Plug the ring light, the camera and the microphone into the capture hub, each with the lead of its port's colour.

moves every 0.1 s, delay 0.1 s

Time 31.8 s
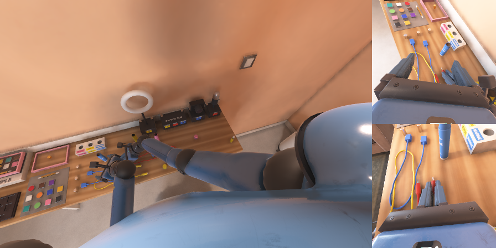C558 R395711315427564476468500595010e496634290 L392678297427564522526496596094e440651205

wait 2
R500492500 L493505498500500500460
R500484501 L486510497500499500460
R502475503500502500500 L480514495500498500460
R506466506499505501500 L478516495499498500500
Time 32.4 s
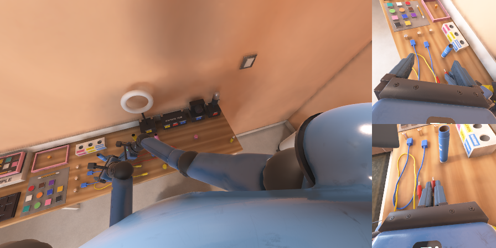C558 R396707315427564476468500595010e498636289 L387682296426564522525496597094e442651204

R511459512499509503500 L481514495
R514456517499511504500 L486510496500499500460
R516455519499513504500 L489508497500499501460
R516454519500513504500 L491507498500499501460
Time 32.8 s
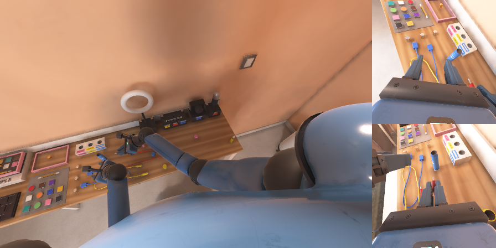C558 R400689321422561486482500598010e509644283 L380687294426564520523497597047e444651205

R517454519500513503500 L492506499500499500460
R518456520500514503500 L493505500500498499500
R520457520500514503500 L495505502499496498500
R522457519500513503500 L498504505498494497500
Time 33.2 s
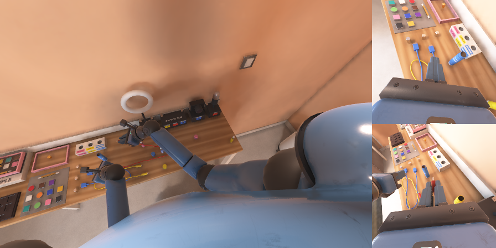C558 R408669330418557503503500600010e517648279 L376690294426565517521497598000e445651207

R526460518500512502500 L503502510498491494500
R530464517500511500500 L509500515499487492500
R536470515500509498500 L516498521499482489500
R541476512499507497500 L521498524499480487500
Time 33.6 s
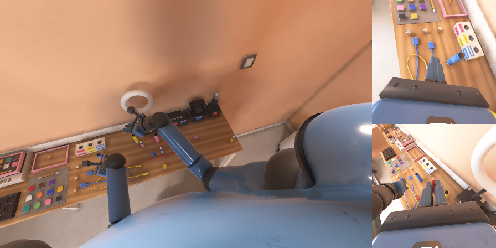C558 R421651338419556518521500598010e522649277 L378691299431572504504498600000e441653218

R543479510499506496500 L517503520499483488500
R544479509499506495500 L510511512500487491500
R541481508498505495500 L504516505500492495500
R536483506499504496500 L499517500500496497500
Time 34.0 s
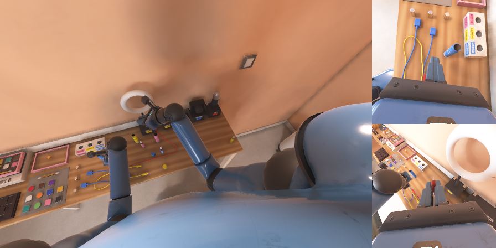C558 R440642342425561524531500595010e526650276 L384694306444582489480500598000e437653234

R527487505499503497500 L497514498
R518492503499502498500 L498509498
R509497502500501499500 L499505499
R503500501
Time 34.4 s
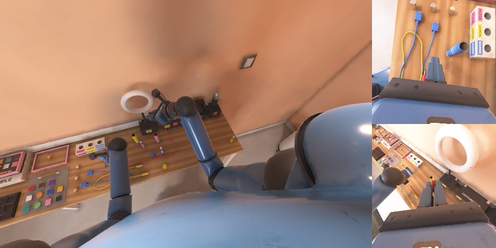C558 R451637344428564527535500594010e528650278 L384699306445583487478500598000e436653236

hold
hold
L500509500
L500518500
L500521500
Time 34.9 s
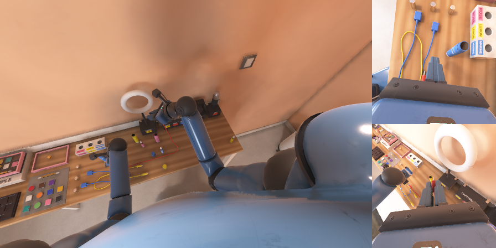C558 R451637345428564527535500594010e528650278 L384701306445583488478500598000e436653236

L501521500
L502518497
L503513494
L504506490
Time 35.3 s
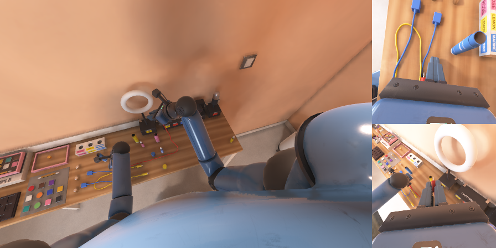C558 R451637344428564527535500594010e528650278 L384710305445583487478500598000e436653236

L505501487
L506500486
L506500486
L507500487
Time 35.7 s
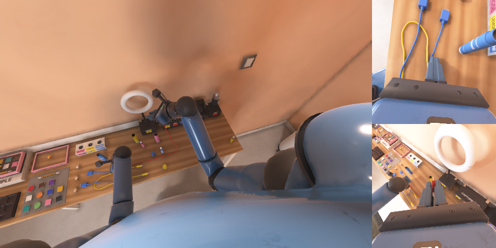C558 R451637345428564527535500594010e528650278 L386712301445583488478500598000e438653231

L509500488
L511500490
L513500492
L513500494
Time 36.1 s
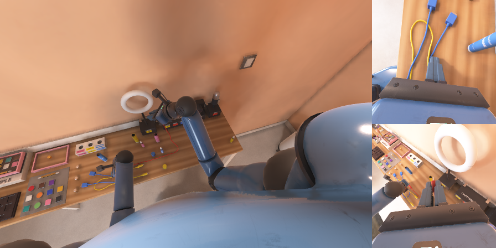C558 R451637345428564527535500594010e528650278 L390712295445583488478500598000e439653225

L512500496
L507500497
hold
hold
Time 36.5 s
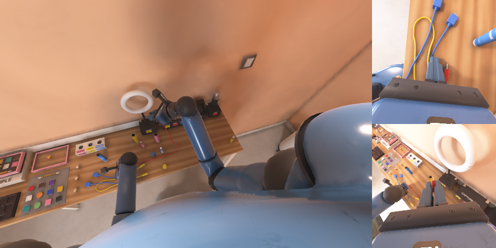C558 R451637345428564527535500594010e528650278 L395712293445583488478500598000e439653223

hold
hold
L501491501500499500528
L503483503500499501500
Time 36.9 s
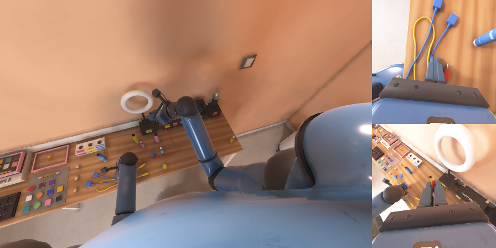C558 R451637345428564527535500594010e528650278 L395712293445583487478500598000e439653222

L512481512499498505500
L521482522498496508500
L526484527499495505500
L527486526500495500500
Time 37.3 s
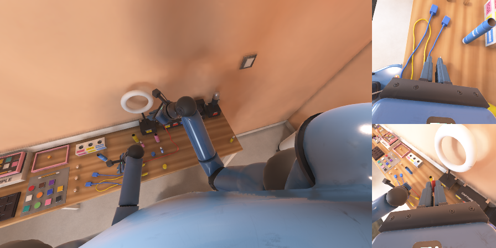C558 R451637345428564527535500594010e528650278 L401703301440578484474500596020e439653229

L522490520501497495500
L515494514502498492500
L508497506
L502499501501500498500
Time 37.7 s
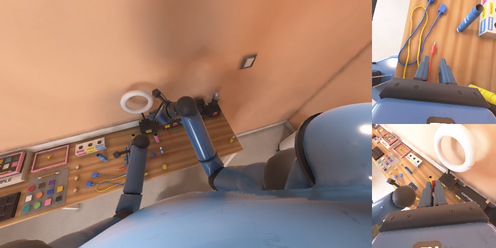C558 R451637344428564527535500594010e528650278 L410700308446582483469500595028e439652238

hold
hold
L494504497500501500500
L487508494500502500500
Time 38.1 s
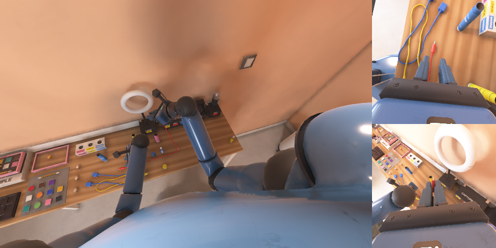C558 R451637345428564527535500594010e528650278 L410700308447583483470500595028e439652238

L481513492500503500500
L478516491500504500500
L483517492500503500500
L490516495500502500500
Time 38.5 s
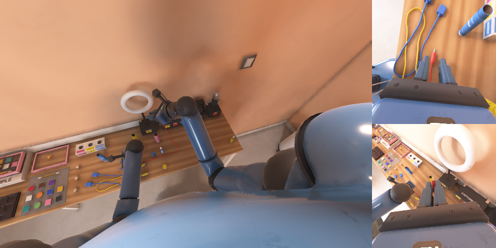C558 R451637345428564527535500594010e528650278 L401706305446583485474500597028e438653234

L496514499
L500512500
L501506500
hold
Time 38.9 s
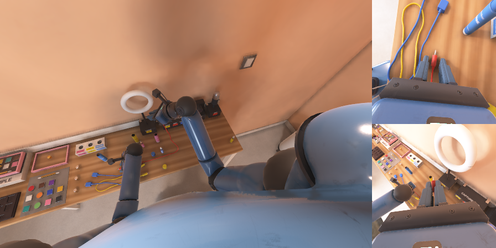C558 R451637344428564527535500594010e528650278 L400712304446583486475500597028e438653233

hold
L500500500
L500500500500500500472
hold
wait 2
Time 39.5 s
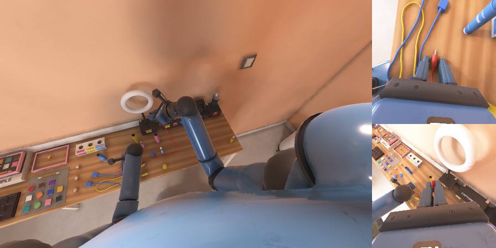C558 R451637345428564527535500594010e528650278 L400712304446583486475500597028e438653233

hold
hold
hold
hold
R509497501 L500497500
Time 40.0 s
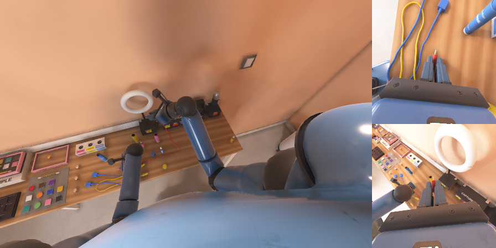C558 R451637345428564527535500594010e528650278 L400712304446583486475500597011e438653233

R520494502500501502500 L500494500
R533491503501501503500 L500490500
R543488504502501504500 L500488500
R549486504502501504500 L500487500
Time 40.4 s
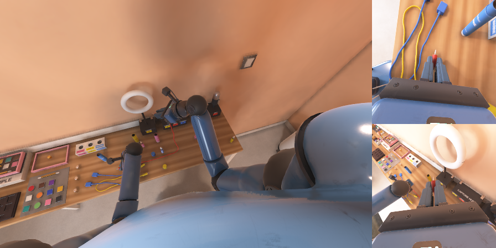C558 R462634346426561529536500593010e532651276 L400709304446583486475500597011e438653233

R551486505502500504500 L501486499500501501500
R552486505502500505500 L506483500500504500500
R552486505502501505500 L513480500500508499500
R550486505502501504500 L522476501500514499500
